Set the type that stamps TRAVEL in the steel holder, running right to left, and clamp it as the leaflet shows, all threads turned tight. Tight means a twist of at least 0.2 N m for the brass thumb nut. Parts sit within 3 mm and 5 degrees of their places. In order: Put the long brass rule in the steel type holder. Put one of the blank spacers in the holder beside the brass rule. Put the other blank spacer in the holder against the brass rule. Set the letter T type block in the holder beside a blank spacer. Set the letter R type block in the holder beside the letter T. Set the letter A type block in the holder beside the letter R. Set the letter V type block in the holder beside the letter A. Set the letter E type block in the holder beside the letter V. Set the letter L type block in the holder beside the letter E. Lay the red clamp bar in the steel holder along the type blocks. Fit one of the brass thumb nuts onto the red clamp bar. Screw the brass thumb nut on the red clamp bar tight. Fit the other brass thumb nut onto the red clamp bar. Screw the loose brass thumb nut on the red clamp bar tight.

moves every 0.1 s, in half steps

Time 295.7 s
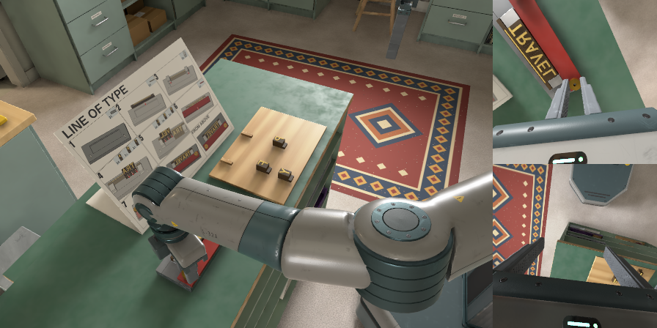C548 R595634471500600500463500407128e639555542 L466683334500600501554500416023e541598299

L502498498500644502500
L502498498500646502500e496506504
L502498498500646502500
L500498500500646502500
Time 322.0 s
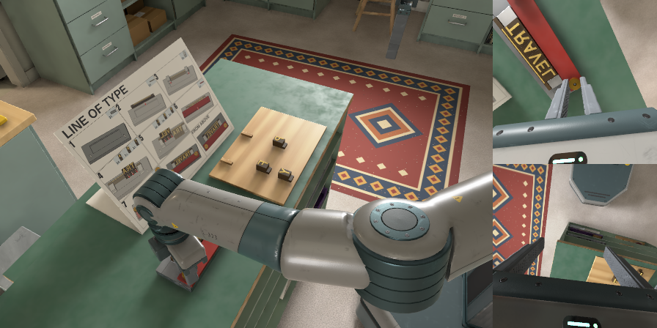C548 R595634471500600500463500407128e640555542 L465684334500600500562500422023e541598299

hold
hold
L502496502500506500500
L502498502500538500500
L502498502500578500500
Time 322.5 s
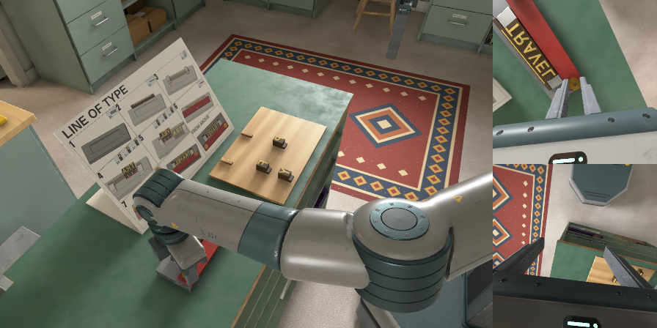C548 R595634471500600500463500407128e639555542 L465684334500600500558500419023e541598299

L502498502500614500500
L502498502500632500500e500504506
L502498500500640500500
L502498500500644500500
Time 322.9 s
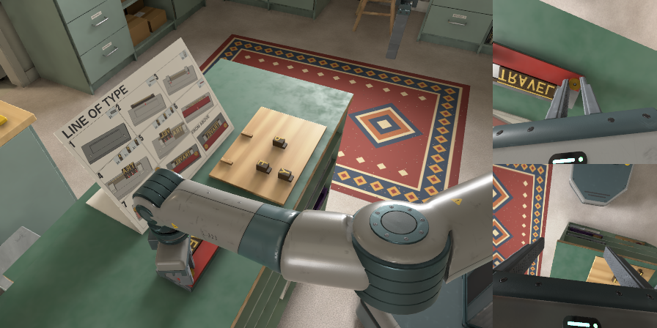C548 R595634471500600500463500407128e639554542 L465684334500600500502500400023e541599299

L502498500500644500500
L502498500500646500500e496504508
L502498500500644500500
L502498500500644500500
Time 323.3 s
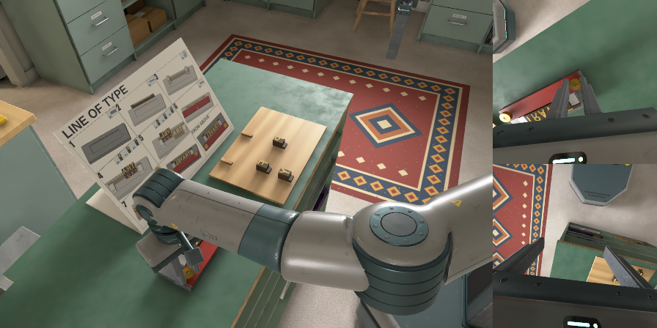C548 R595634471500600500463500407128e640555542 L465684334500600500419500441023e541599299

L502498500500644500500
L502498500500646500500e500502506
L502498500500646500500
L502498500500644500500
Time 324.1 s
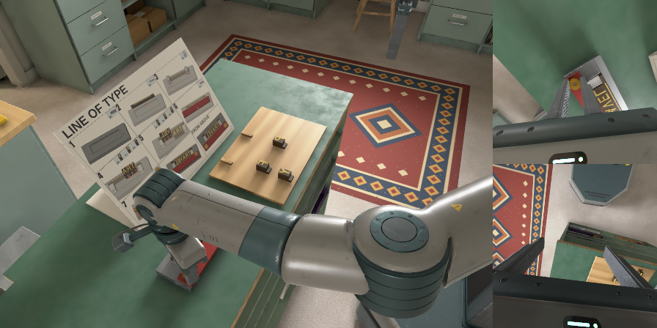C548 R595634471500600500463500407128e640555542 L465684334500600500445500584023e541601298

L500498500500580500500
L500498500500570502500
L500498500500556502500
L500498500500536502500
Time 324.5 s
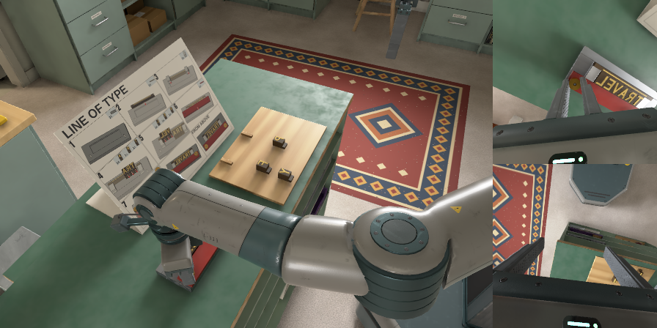C548 R595634471500600500463500407128e640555542 L465684334500600500482500598023e542602298

hold
L500498500500508500500
hold
hold
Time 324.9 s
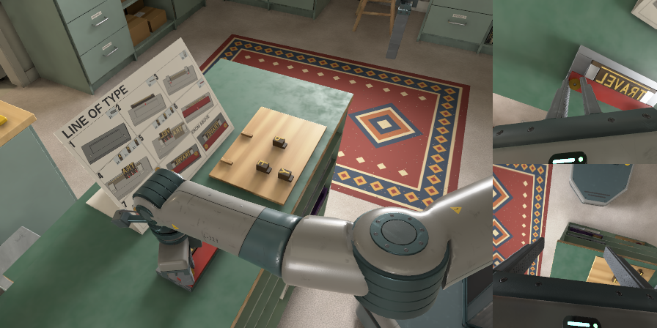C548 R595634471500600500463500407128e640555542 L465684334500600500492500600023e542602298

hold
L502498500500502502510
Le496492506
hold
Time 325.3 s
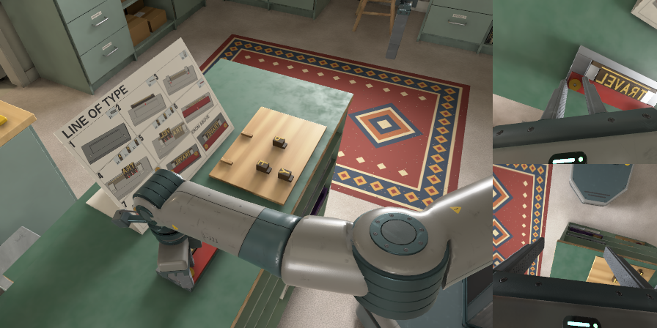C548 R595634471500600500463500407128e640555542 L465685334500600500493500600033e542602298

L502496502
L504494502
L504478502
L504456500
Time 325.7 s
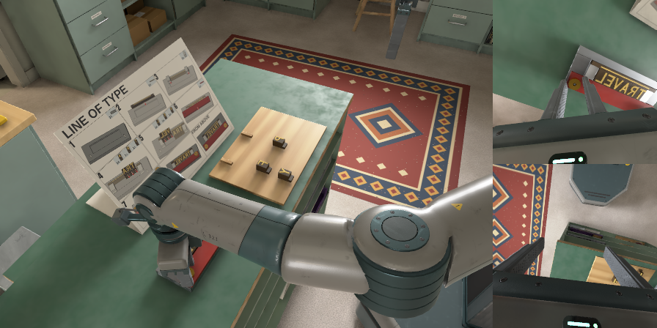C548 R595634471500600500463500407128e639555542 L465683334500600500493500600033e542600298

L512426504
L524404508
L546392513
L562394515
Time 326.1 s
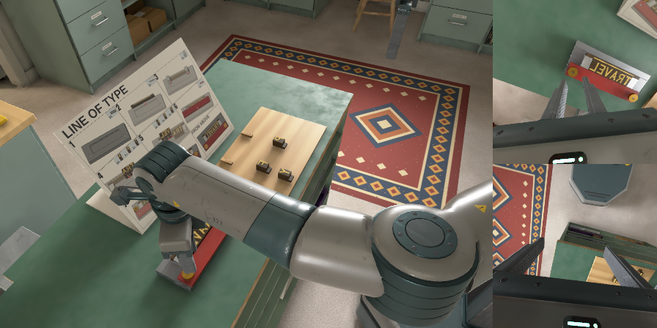C548 R595634471500600500463500407128e640555542 L470668335499600500493500600033e544594294

L562410515
L550432513e516466478
L532460509e506482492
Le500488502
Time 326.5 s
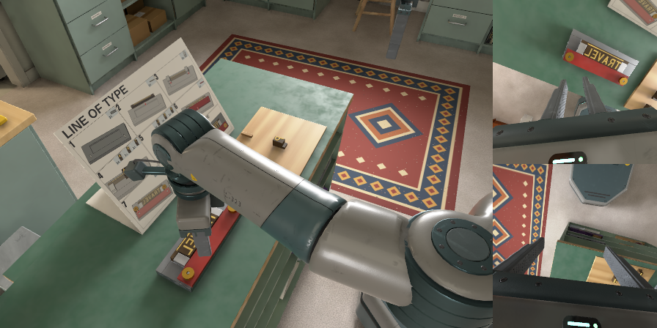C548 R595634471500600500463500407128e640555542 L477657337499600500493500600033e547588288

hold
hold
hold
hold
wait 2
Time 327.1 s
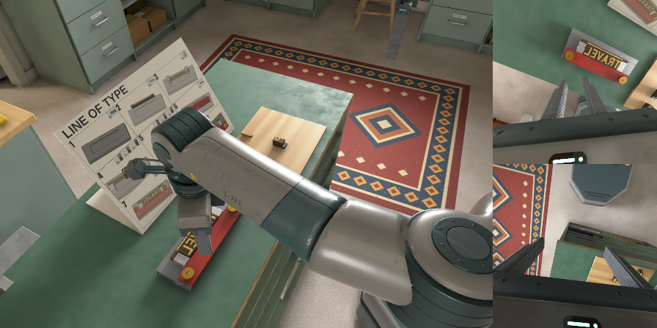C548 R595634471500600500463500407128e639555542 L477657337500600500493500600033e547588288

L502496502
L504496504
hold
L504496502
hold
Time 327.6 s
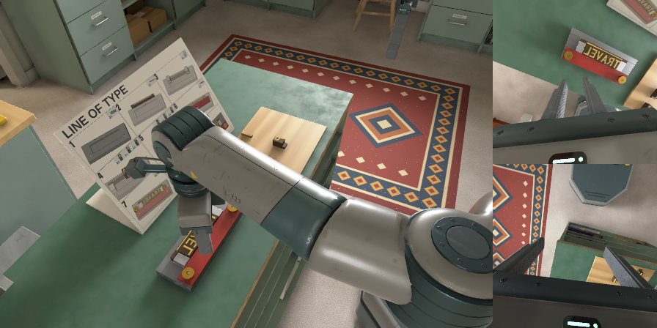C548 R595634471500600500463500407128e639555542 L477657338500600500493500600033e547588288

hold
hold
hold
hold
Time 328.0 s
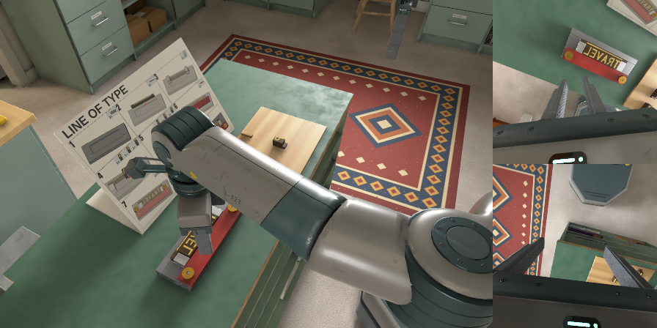C548 R595634471500600500463500407128e639555542 L477657338500600500493500600033e547588288

hold
hold
hold
hold
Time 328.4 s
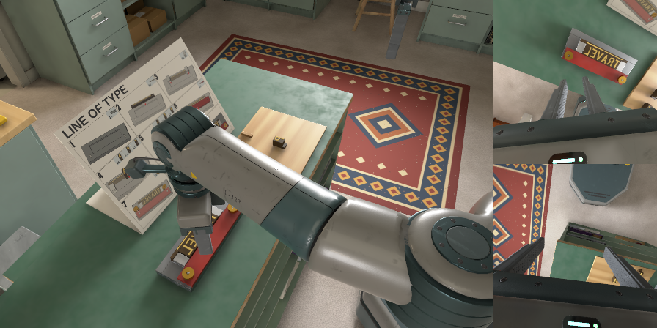C548 R595634471500600500463500407128e639555542 L477657338500600500493500600033e547588288

done
